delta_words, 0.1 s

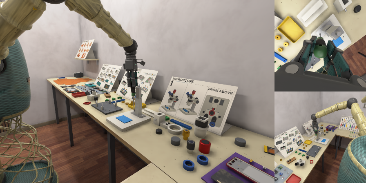R -25 182 898, 8 99 -9, -29 -7 -96, 30. Base. Camera 393, 0 25 97, 100 -2 0

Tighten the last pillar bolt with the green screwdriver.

R left 1 down 2 away 1 tipaway 1 cw 27 tipright 2 close 12 B500500500
